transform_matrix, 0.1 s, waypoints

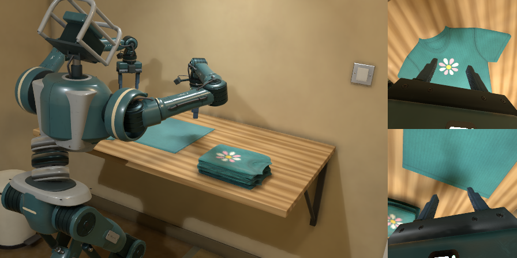R 519 -212 927, 0 0 -100, 83 56 0, 70. L 567 179 957, 0 0 -100, 82 -57 0, 69. Base. Camera -1128 -1087 1544, 83 44 -35, 49 -87 7
right matrix: -0.564 0.826 -0.002 0.519 0.826 0.564 0.002 -0.212 0.003 0.000 -1.000 0.927; gripper: 0.070
left matrix: 0.566 0.824 -0.003 0.567 0.824 -0.566 0.001 0.179 -0.001 -0.003 -1.000 0.957; gripper: 0.069
base: 0.000 0.000 0.000

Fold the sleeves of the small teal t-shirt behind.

right matrix: -0.488 0.873 0.003 0.541 0.873 0.488 0.002 -0.211 0.000 0.003 -1.000 0.907; gripper: 0.065
left matrix: 0.491 0.871 0.005 0.585 0.871 -0.491 -0.001 0.188 0.002 0.005 -1.000 0.927; gripper: 0.065
